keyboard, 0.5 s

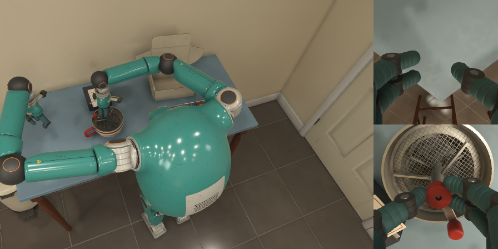R -255 1182 798, 1 100 0, -9 0 -100, 17, tips 0 -17 145, 12 16 146, -12 20 146. L -493 1074 655, -2 100 1, 89 3 -45, 32, tips 0 25 146, 12 -24 147, -12 -24 147. Base. Camera 2129, 9 84 54, 99 -11 0

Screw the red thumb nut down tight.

R> d1 f1 s1 e60 x15
